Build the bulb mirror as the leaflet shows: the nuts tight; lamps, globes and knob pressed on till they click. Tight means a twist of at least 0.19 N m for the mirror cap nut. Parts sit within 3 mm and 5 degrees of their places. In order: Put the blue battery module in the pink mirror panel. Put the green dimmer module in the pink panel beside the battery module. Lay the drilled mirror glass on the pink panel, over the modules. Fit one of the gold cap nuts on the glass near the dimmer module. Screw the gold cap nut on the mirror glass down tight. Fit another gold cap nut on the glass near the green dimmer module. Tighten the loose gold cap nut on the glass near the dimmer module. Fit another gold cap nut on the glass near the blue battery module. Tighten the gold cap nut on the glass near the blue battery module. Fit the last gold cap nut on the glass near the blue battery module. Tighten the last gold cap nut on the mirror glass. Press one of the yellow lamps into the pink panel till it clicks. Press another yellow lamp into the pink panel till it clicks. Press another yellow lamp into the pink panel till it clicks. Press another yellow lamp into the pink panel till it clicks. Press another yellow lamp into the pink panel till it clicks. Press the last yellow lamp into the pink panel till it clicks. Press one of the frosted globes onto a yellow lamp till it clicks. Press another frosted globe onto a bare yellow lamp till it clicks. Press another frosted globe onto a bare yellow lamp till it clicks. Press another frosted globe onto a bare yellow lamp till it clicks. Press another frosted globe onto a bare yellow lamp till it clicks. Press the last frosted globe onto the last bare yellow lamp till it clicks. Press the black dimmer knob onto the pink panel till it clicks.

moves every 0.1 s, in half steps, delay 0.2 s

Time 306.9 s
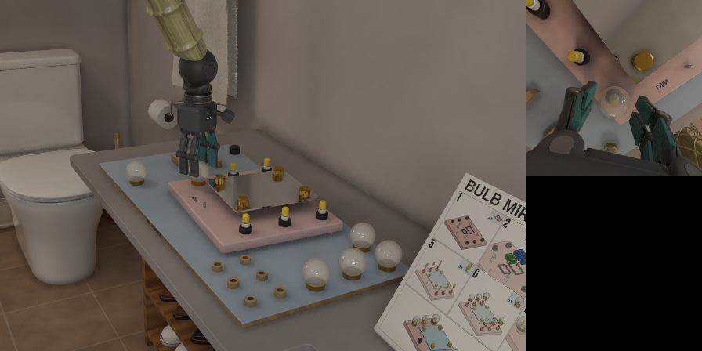C522 R462643613501600499452500412065e413487561

R439490519498468500500
R431500521500466502500
R432500518500466502500
R432500516500466502500
R433500520500464500500
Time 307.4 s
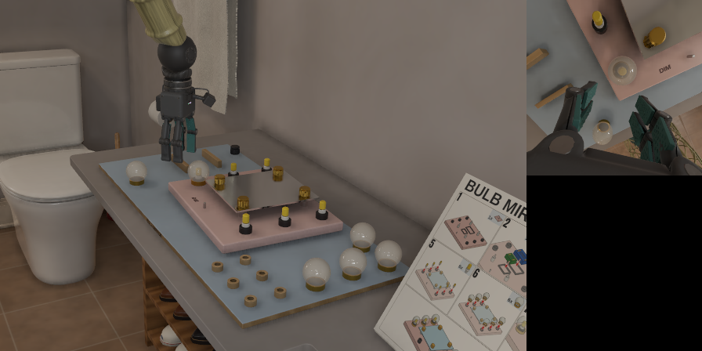C522 R447639617500600499476499403065e406482561

R431500523500464500500
R433500520500466500500
R440502516500470502500
R454506513500476502500e500502502
R473514508500486502500e508508506
